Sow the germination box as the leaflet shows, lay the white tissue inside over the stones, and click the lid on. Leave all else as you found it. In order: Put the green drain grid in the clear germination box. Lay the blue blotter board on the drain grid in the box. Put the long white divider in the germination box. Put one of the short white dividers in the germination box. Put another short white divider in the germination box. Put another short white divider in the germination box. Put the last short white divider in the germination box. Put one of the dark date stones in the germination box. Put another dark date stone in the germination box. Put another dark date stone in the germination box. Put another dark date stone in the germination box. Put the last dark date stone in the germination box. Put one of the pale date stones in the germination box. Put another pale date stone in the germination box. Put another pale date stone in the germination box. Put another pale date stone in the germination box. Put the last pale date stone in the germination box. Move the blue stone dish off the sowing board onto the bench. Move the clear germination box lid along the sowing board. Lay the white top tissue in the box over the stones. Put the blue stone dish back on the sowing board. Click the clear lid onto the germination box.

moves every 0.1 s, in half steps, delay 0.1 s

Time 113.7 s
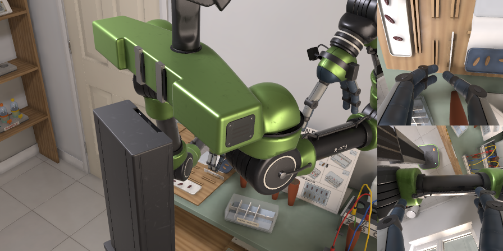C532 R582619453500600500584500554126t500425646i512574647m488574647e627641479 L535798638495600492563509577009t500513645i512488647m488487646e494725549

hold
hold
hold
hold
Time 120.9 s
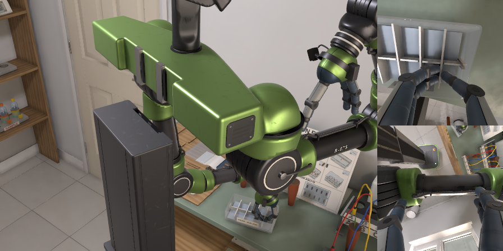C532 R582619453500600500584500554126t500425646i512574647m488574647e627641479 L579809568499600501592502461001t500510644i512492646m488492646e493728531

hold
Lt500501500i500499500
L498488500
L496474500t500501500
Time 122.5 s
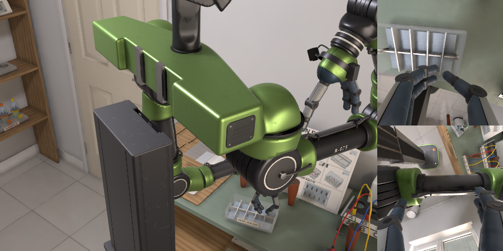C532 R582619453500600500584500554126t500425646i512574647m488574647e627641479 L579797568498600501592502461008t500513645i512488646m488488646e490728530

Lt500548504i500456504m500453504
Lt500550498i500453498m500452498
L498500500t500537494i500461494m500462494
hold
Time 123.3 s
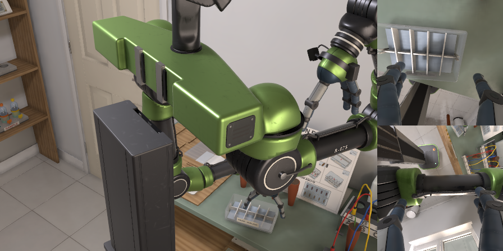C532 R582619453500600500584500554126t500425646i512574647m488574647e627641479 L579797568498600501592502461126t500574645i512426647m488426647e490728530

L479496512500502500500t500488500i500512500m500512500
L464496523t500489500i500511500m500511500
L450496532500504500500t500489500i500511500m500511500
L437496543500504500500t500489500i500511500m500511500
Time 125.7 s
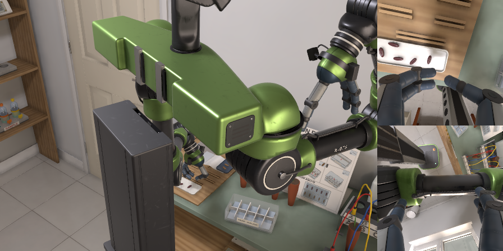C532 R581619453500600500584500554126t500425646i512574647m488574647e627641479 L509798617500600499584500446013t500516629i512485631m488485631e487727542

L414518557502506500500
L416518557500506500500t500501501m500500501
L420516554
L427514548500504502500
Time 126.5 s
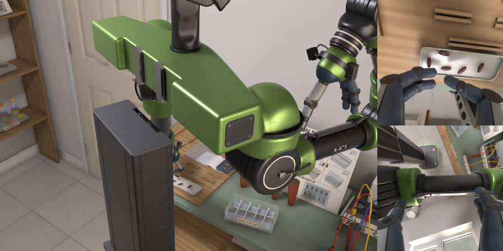C532 R581619453500600500584500554126t500425646i512574647m488574647e627641479 L484804635500600500581500441012t500515629i512486631m488486631e480721564

hold
hold
hold
hold
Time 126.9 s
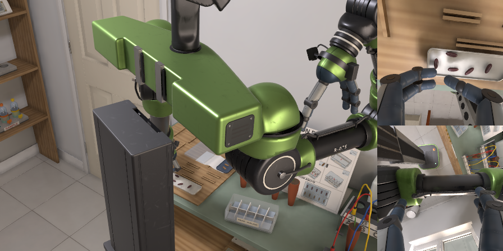C532 R581619453500600500584500554126t500425646i512574647m488574647e627641479 L481805637500600500581500441012t500515629i512486631m488486631e479719567

hold
hold
L500498496
hold
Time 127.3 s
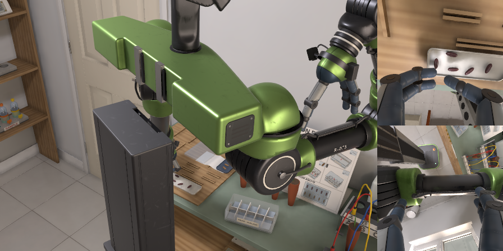C532 R581619453500600500584500554126t500425646i512574647m488574647e627641479 L481805637500600500581500441012t500515629i512486631m488486631e479719567

hold
hold
L515498487
L534500475500502500500
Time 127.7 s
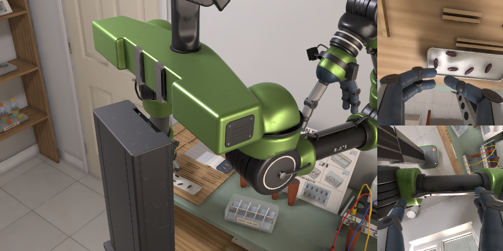C532 R581619453500600500584500554126t500425646i512574647m488574647e627641479 L481805636500600500581500441012t500515629i512486631m488486631e479719567

L559504459500504500500
L578508450500506500500
L592510443502508500500
L594512441
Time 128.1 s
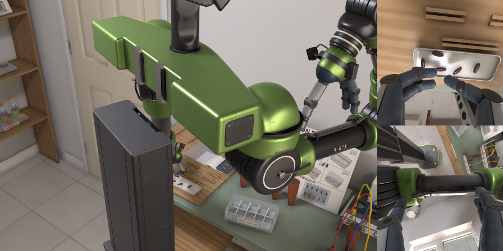C532 R581619453500600500584500554126t500425646i512574647m488574647e627641479 L489806632500600500579500439012t500515629i512486631m488486631e482722561

L580524448500506500500
L561536459500504498500
L536540475
L517536487
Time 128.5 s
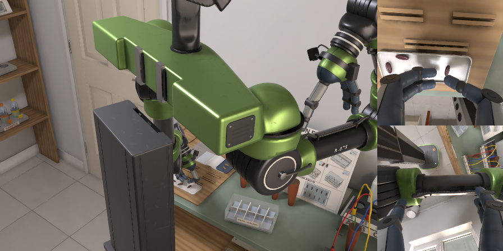C532 R582619453500600500584500554126t500425646i512574647m488574647e627641479 L504810622500600500577500436012t500515629i512486631m488486631e487725553

L504524496
hold
hold
L500500496
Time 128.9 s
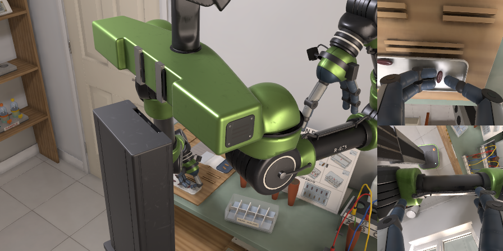C532 R581619453500600500584500554126t500425646i512574647m488574647e627641479 L505814622500600500577500436012t500515629i512486631m488486631e487725554

hold
hold
hold
hold
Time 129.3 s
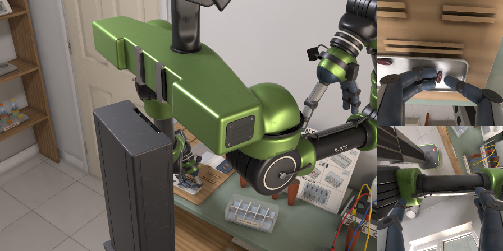C532 R581619453500600500584500554126t500425646i512574647m488574647e627641479 L506814622500600500577500436012t500515629i512486631m488486631e487725553

Lt500496500i500504500m500504500
Lt500495500i500505500m500505500
Li500505500m500505500
Lt500495500i500505500m500505500
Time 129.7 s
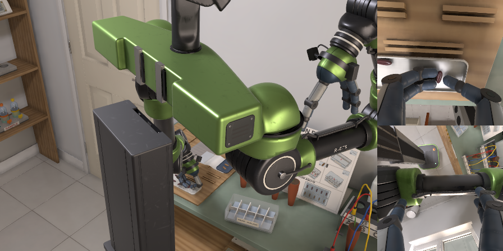C532 R581619453500600500584500554126t500425646i512574647m488574647e627641479 L506814622500600500577500436007t500512629i512488631m488488631e487725553

Lt500500501i500505500m500505500
Lt500499499i500501499m500501499
Lt500498498i500502498m500502498
Li500501498m500501498
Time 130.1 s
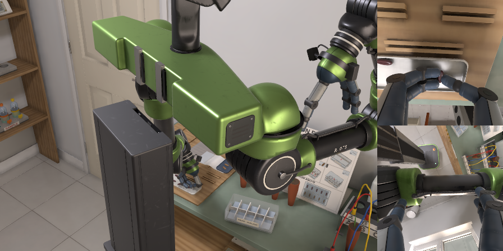C532 R581619453500600500584500554126t500425646i512574647m488574647e627641479 L506814622500600500577500436002t500511630i512492631m488492631e487725553

L498498498t500496498i500503498m500502498
L498488498i500503499m500502499
L500472496
L505450490502500502500
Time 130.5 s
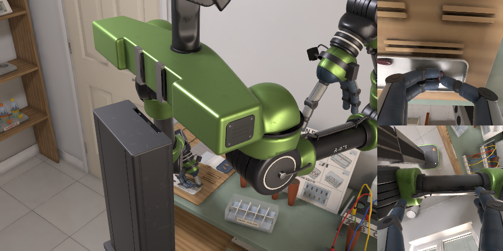C532 R581619453500600500584500554126t500425646i512574647m488574647e627641479 L506814622500600500577500436001t500509628i512491631m488491630e487725553

L516432475502496506500
L542430441507490513500
L567436407510484523500
L596450386514480529500
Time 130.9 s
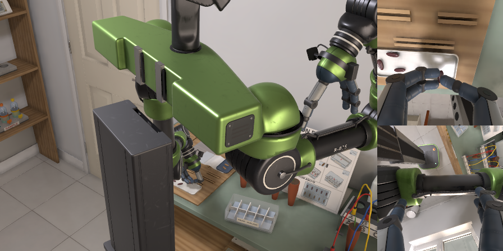C532 R581619453500600500584500554126t500425646i512574647m488574647e627641479 L509804617496600502579505439000t500508628i512491631m488491631e487728540

L615460385516478531500
L633474402518476529500
L646484421520476529500t500499500i500504497m500503498
L652496440520478527500
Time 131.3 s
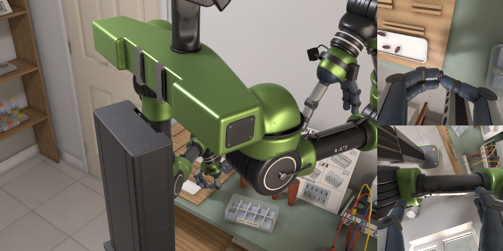C532 R582619452500600500584500554126t500425646i512574647m488574647e627641479 L525798601479597509583523448000t500508628i512491631m488491631e486728528

L649504454518480525500
L626506468515484517500
L595506479511488513500
L555502488
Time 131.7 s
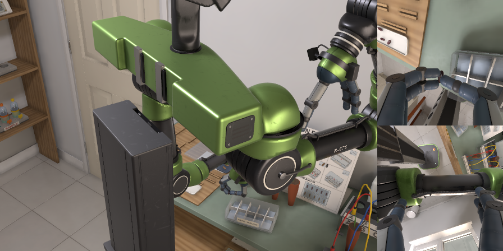C532 R582619453500600500584500554126t500425646i512574647m488574647e627641479 L549798593463591515583540462000t500509628i512491631m488491631e492728533

hold
hold
hold
hold
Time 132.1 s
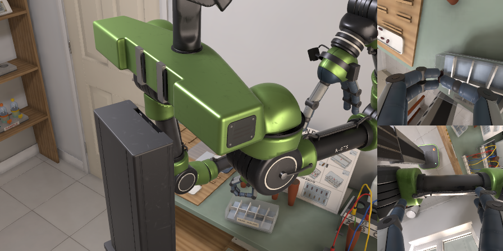C532 R582619453500600500584500554126t500425646i512574647m488574647e627641479 L556798591459590517583544465000t500509628i512491631m488491631e496727535

hold
hold
hold
L498500502
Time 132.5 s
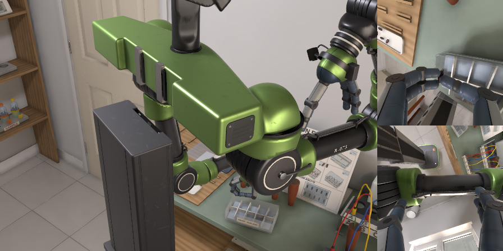C532 R582619453500600500584500554126t500425646i512574647m488574647e627641479 L556798591459590517583544465000t500509628i512491631m488491631e496727535

hold
hold
hold
hold
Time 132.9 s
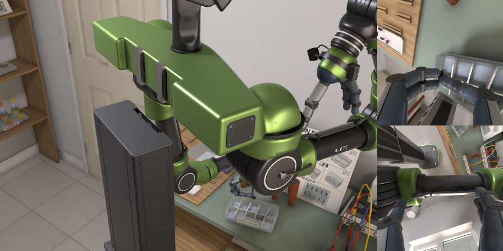C532 R582619453500600500584500554126t500425646i512574647m488574647e627641479 L556798592459590517583544465000t500509628i512491631m488491631e496727535

L500520500
L500542498502500500500
L500554498
L498552498
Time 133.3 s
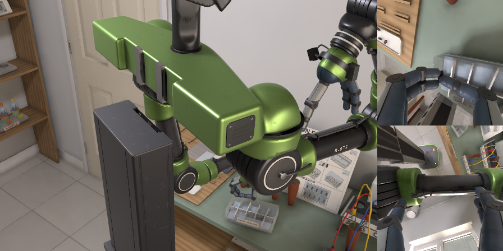C532 R582619453500600500584500554126t500425646i512574647m488574647e627641479 L556801592459590517583544465000t500509628i512491631m488491631e497727536

L498534500
hold
hold
L498500498
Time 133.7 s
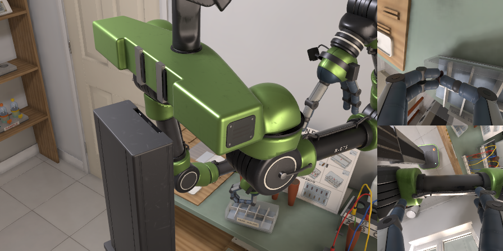C532 R582619453500600500584500554126t500425646i512574647m488574647e627641479 L556808592459590517583544465000t500509628i512492631m488491631e498727537

hold
L498500498
Lt500499500i500502498m500502499
Lt500499500i500501500m500501500
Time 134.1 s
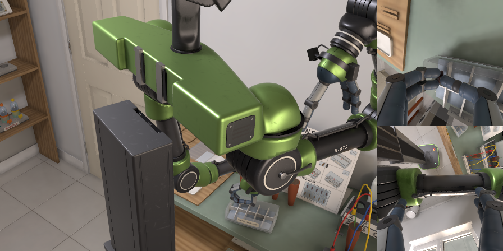C532 R582619453500600500584500554126t500425646i512574647m488574647e627641479 L556808592459590517583544465000t500509628i512491631m488491631e498727537

Lt500502500i500498500m500498500
Lt500503500i500497500m500497500
Lt500505500i500496500m500495500
Li500496500
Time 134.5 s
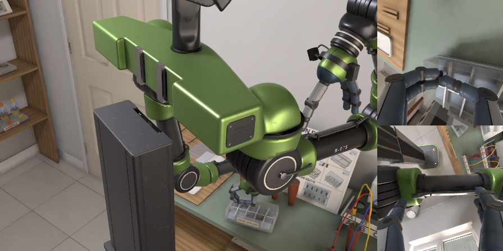C532 R582619453500600500584500554126t500425646i512574647m488574647e627641479 L556808592459590517583544465003t500510629i512490631m488490631e498727537

Li500497500m500497500
Lt500502501
L498486498
L498466498
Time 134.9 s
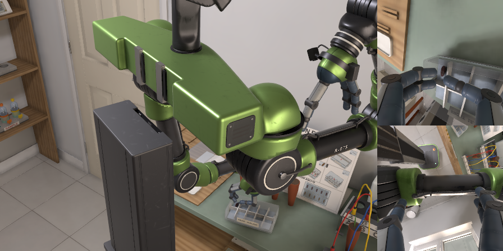C532 R582619453500600500584500554126t500425646i512574647m488574647e627641479 L556808592459590517583544465011t500514629i512486631m488486631e498727537

L478448498498500498500
L444436496496502494500
L402442500493504490500
L368458508491508487500
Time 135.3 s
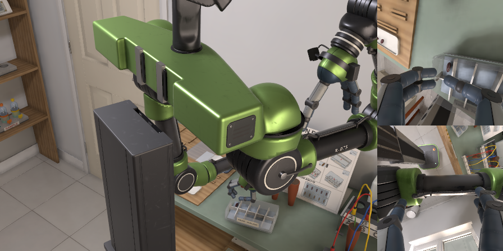C532 R582619453500600500584500554126t500425646i512574647m488574647e627641479 L551800592461591516583542464012t500515630i512486631m488486631e491728532

L349476524489510485500
L345486540489510483500
L348492556488510481500
L351496570488512481500
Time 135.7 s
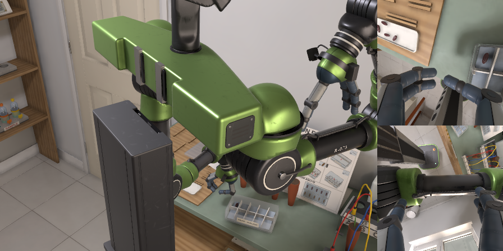C532 R581619452500600500584500554126t500425646i512574647m488574647e627641479 L527796596471595512585531458012t500515630i512486631m488486631e483728523

L356500579488512479500
L358504587488512481500
L363510595488512481500
L370516604490512481500
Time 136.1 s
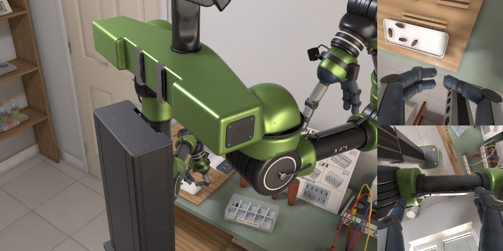C532 R582619453500600500584500554126t500425646i512574647m488574647e627641479 L505796609484598507585518450012t500515630i512486631m488486631e486728531

L382526611490512481500
L400534614490512481500
L424536604493510485500
L448530584495506488500
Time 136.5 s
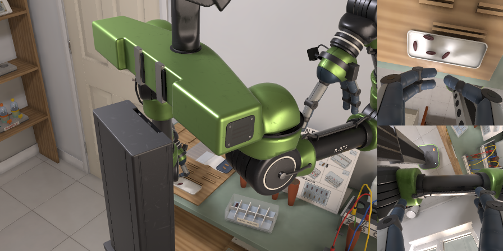C532 R581619453500600500584500554126t500425646i512574647m488574647e627641479 L486801627496600502583504444012t500515630i512486631m488486631e482724555

L470522556498504494500
L486510529
hold
hold
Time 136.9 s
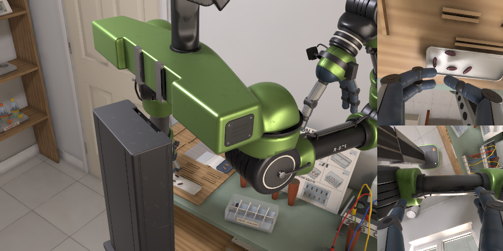C532 R581619453500600500584500554126t500425646i512574647m488574647e627641479 L482805636500600500581500442012t500515630i512486631m488486631e479720565

hold
hold
hold
hold
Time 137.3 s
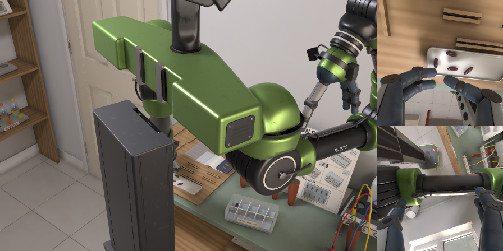C532 R581619453500600500584500554126t500425646i512574647m488574647e627641479 L481805636500600500581500442012t500515630i512486631m488486631e479720566

L498498496
hold
hold
L500496496
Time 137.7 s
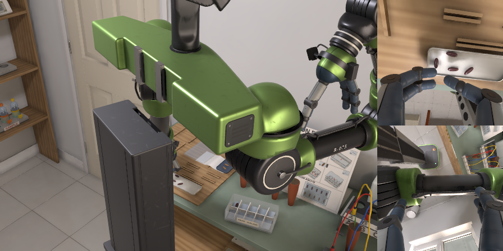C532 R581619453500600500584500554126t500425646i512574647m488574647e627641479 L481805636500600500581500442012t500515630i512486631m488486631e479720566

hold
hold
hold
L498514506
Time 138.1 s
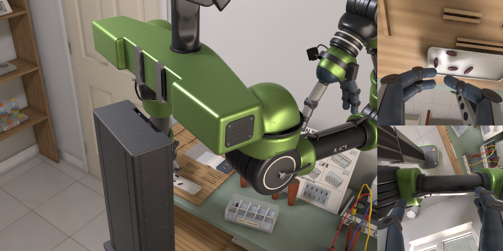C532 R581619453500600500584500554126t500425646i512574647m488574647e627641479 L481804636500600500581500442012t500515630i512486631m488486631e479720566

L499528516500502498500
L498540522
L498544520
L501534510500502500500
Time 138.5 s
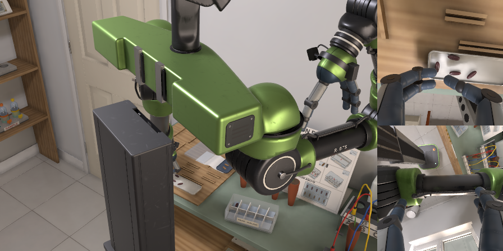C532 R581619453500600500584500554126t500425646i512574647m488574647e627641479 L481809639500600500581500441012t500515630i512486631m488486631e478716573

L504522500
L508512493
L509506489
L509504489
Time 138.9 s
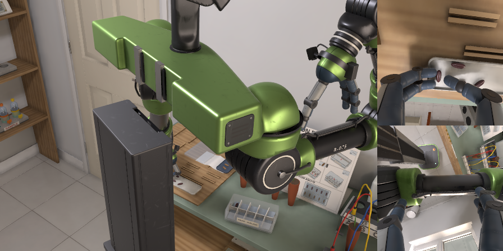C532 R581619453500600500584500554126t500425646i512574647m488574647e627641479 L482814640500600500580500441012t500515630i512486631m488486631e478714576

L509504491
L506504494
hold
hold
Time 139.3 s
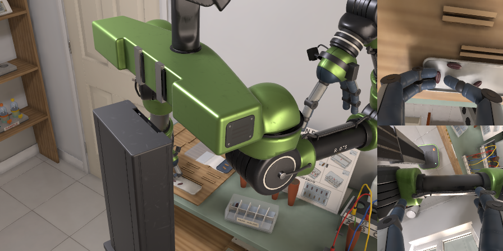C532 R581619453500600500584500554126t500425646i512574647m488574647e627641479 L483814639500600500580500441012t500515630i512486631m488486631e479715575

Lt500496500i500504500m500504500
Lt500495500i500505500m500505500
Li500505500m500505500
Lt500495501i500505500m500505500
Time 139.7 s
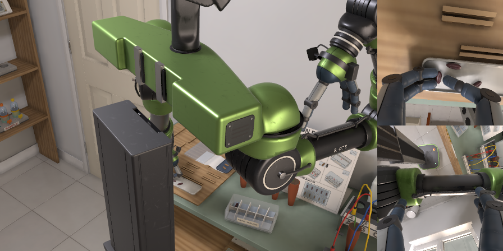C532 R581619453500600500584500554126t500425646i512574647m488574647e627641479 L483814639500600500580500440004t500511629i512489631m488489631e479715575

Lt500500501i500501499m500501499
Lt500498499i500502499m500502499
L500500496t500498497i500502498m500502498
L500490498t500497498i500503499m500503499
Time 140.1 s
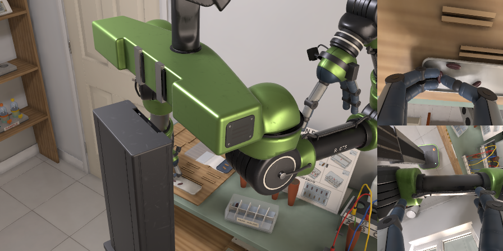C532 R581619453500600500584500554126t500425646i512574647m488574647e627641479 L483814639500600500580500440002t500510630i512491631m488491631e479715575

L500476496
L501452490i500503499m500503499
L508432475500498500500
L525426438500496500500
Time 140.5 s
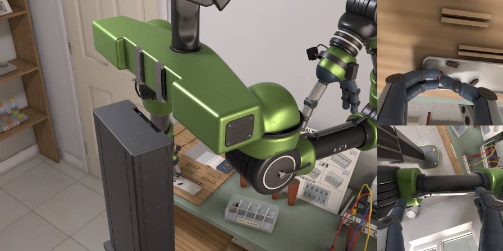C532 R581619453500600500584500554126t500425646i512574647m488574647e627641479 L483811639500600500580500441000t500508628i512491631m488491631e479717572

L547432402500492500500
L573448378500490500500
L593462375500490500500
L611474383500490500500
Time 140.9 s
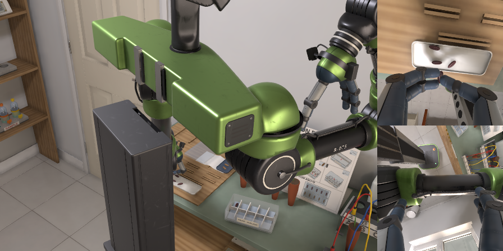C532 R581619453500600500584500554126t500425646i512574647m488574647e627641479 L490801626500600500583500444000t500508628i512491631m488491631e483725552

L622484392500488498500
L631492400500488498500
L635496405498488498500
L640498413498488498500
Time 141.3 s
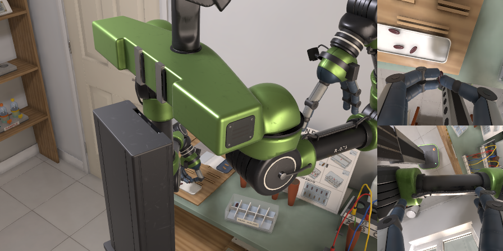C532 R582619453500600500584500554126t500425646i512574647m488574647e627641479 L509797608499600501586501449000t500508628i512491631m488491631e486728532

L642500421500488498500
L647502428500488496500
L650504438500488496500
L651508454500488496500
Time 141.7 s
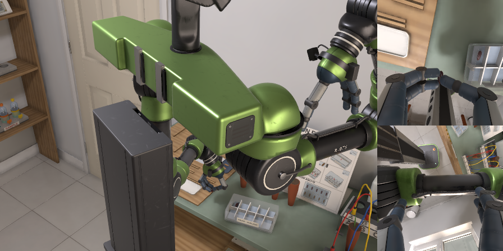C532 R581619453500600500584500554126t500425646i512574647m488574647e627641479 L533797595499600500589501455000t500508628i512491631m488491631e484728524

L644510469500490496500
L621510481500492498500
L592506491500494498500t500499500i500503497m500503497
L554502496
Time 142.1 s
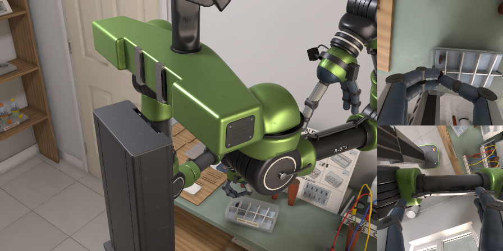C532 R582619453500600500584500554126t500425646i512574647m488574647e627641479 L556799589499600500592501460000t500508628i512491631m488491631e487728529

L524500498
hold
hold
L498500498500500498500
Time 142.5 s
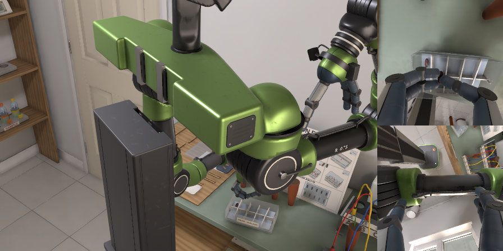C532 R582619453500600500584500554126t500425646i512574647m488574647e627641479 L563799588500600500592500461000t500509628i512491630m488491630e490728532

hold
L500500500
L500512500
L498534502
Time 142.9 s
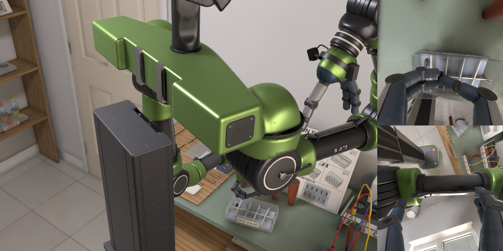C532 R582619453500600500584500554126t500425646i512574647m488574647e627641479 L563799588500600500592500461000t500509628i512491630m488491630e490728532

L496552500
L498556500
L498546500
hold
